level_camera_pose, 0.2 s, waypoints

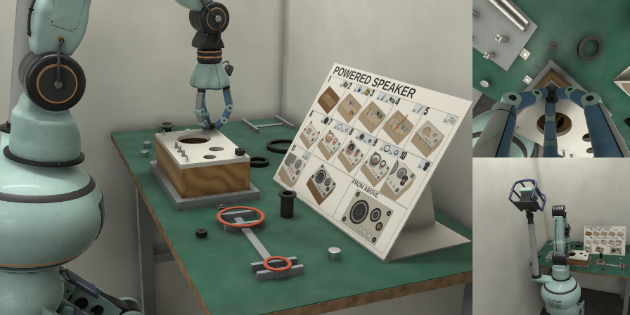R -62 370 1357, 0 100 1, 52 1 -86, 15, tips 0 -14 146, 13 10 146, -15 6 146. Base. Camera 481, 0 32 95, 100 0 0
R485592589500600501552501414015t500500500i500500500m500500500 B500500500

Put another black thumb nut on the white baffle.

R485593589501600500503500400001t500512495i486492492m514495493
